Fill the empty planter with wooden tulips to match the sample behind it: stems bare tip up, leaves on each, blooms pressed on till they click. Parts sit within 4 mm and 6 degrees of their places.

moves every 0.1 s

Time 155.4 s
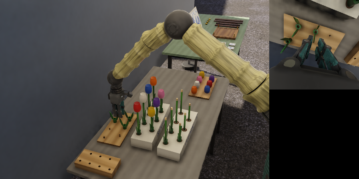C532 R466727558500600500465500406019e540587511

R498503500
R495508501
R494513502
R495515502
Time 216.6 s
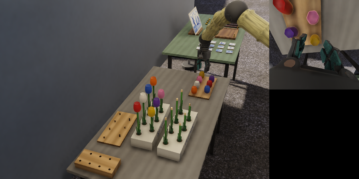C532 R614734692500600500431500573056e626603598

hold
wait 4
R500498499
hold
hold
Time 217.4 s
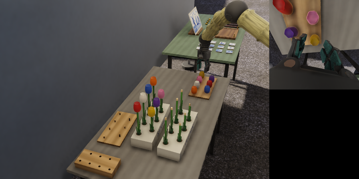C532 R614734692500600500431500573056e626603598

hold
R500508500
R499518501
R499527501
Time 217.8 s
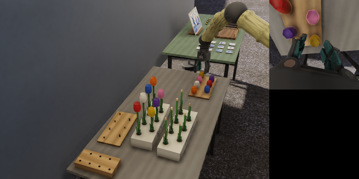C532 R613738693500600500431500573056e626606599

R499529500
R500523499
R500514499
hold
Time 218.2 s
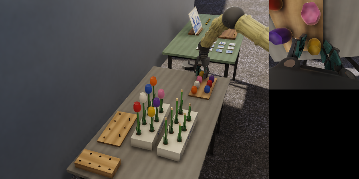C532 R613748693500600500431500573056e625613602

R500500499
R500499499500500500470
hold
hold
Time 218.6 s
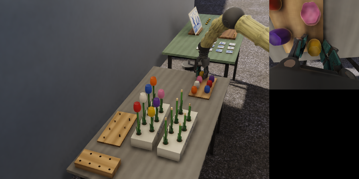C532 R613748693500600500431500573040e625613602

hold
hold
hold
R500491499
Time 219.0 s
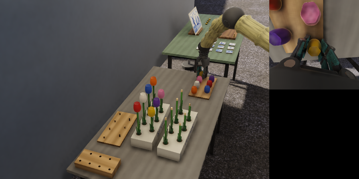C532 R613748693500600500431500573036e625613602

R500481498
R498468494
R496459488
R492456479
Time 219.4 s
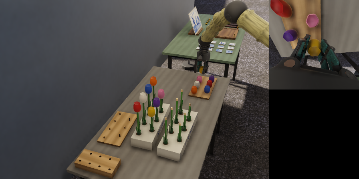C532 R612734689500600500431500573036e626603597

R489458469
R486463460e489464462
R485468455e488467460
R483474453e489470459
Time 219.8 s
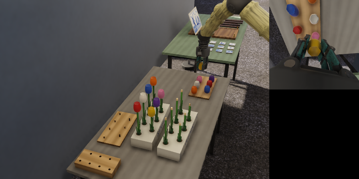C532 R606719672500600501431500573036e622587582

R483478452e490473459
R483480450e490475458
R482482449e491477458
R481484448e492480458
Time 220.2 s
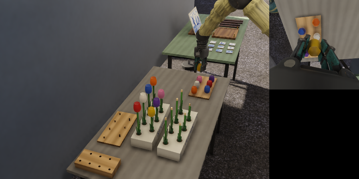C532 R598711651500600501432500573036e618576564

R481486448e493482457
R482487449e494483457
R482488448e494485457
R481488448e495487456
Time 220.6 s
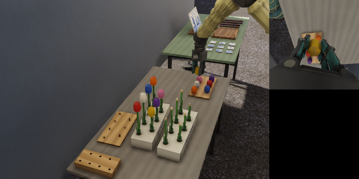C532 R590705629500600501432500573036e615568545

R481489448e496489455
R482489448e497490455
R482489448e499491455
R482489448e502490456
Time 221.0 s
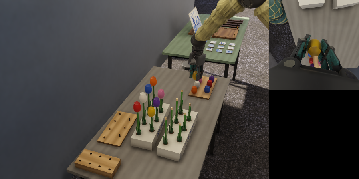C532 R582701606500600500432500573036e614564524

R482489448e510486466
R481488449e518482475
R482489449e523480483
R482489449e525479489
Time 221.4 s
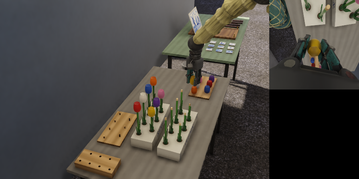C532 R575697587500600501432500573036e620557511

R481488449e523481488
R481489448e521484489
R481490448e519486492
R481491449e517488492
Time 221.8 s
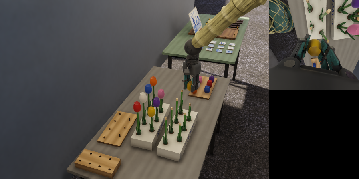C532 R567692564501600501432500573036e629550505

R481492449e515490496
R481494447e514491502
R482496448e510493500
R483499451e504497499
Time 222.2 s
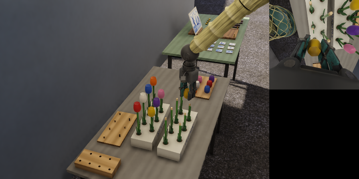C532 R558690539500600501432500573036e634547502

R483502453e501499501
R484505459e497501506
R487509465e494503509
R490513472e491506505
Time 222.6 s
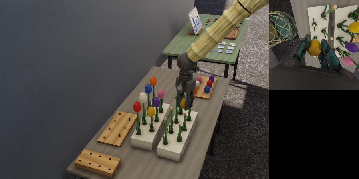C532 R552692522500600500432500573036e633547503

R492518478e487509498
R494522485e485510504
R496524491e485510512
R499520497e488508511
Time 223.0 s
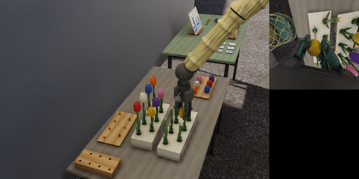C532 R549702516501600500431500573036e626552504

R501513500e493506505
R501506499
hold
hold
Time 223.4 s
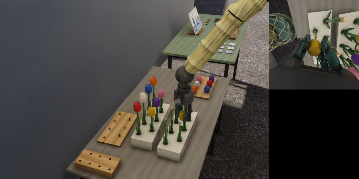C532 R550704516500600500432500573036e624553506

hold
hold
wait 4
R500500501
hold
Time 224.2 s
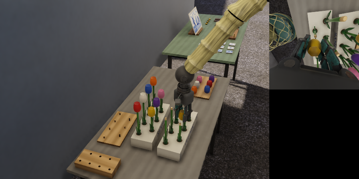C532 R549704517500600500432500573036e624553506

hold
hold
R500500499
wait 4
R499500499
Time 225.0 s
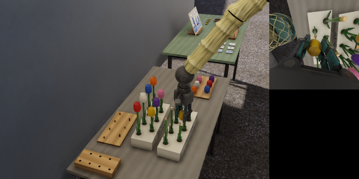C532 R549705517500600500432500573036e624553506

R498501498
R497501496
R496501496
R496501496
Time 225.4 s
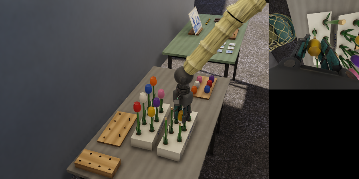C532 R548705515500600500432500573036e623554505

R497502495
R497502496
R497503496
R497504497
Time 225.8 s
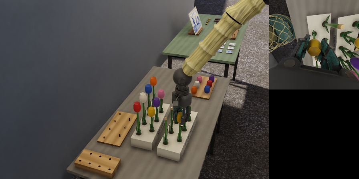C532 R547706514500600500432500573036e622555504

R498504498
R500505499
R501505500
R500505500
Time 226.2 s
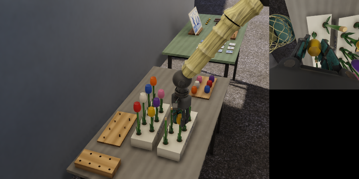C532 R546708513500600500432500573036e620556503

R499505500
R500504500
hold
hold
